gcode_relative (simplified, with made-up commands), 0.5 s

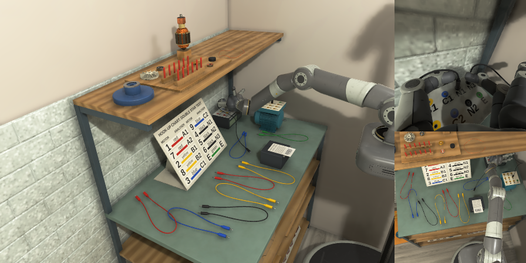R 945 -377 130, 79 -58 -21, -58 -81 6, 19, tips 0 -22 158, 30 124 157, 0 20 160, -30 125 157. Base. Camera 160 1200 910, 47 -73 -49, -86 -51 -6

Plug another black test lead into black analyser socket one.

G91 G1 X-5.9 Y5.6 Z2.6 A0.0 B0.0 C0.0 S21.7
